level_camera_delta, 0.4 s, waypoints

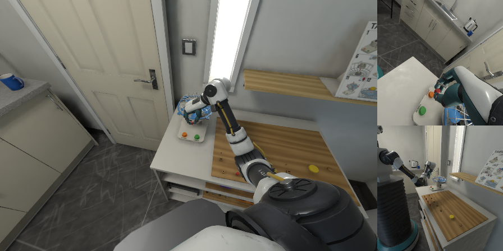R 20 490 468, 0 100 0, -99 0 11, 6, tips 15 34 124, 23 56 125, 7 54 125, -10 42 58, -22 41 53. Base. Head -26 47. Camera 705, 0 74 67, 100 0 0

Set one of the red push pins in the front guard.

R442501591500549499494t501509498i500495499m499497499r500500500l500500499 B500500500
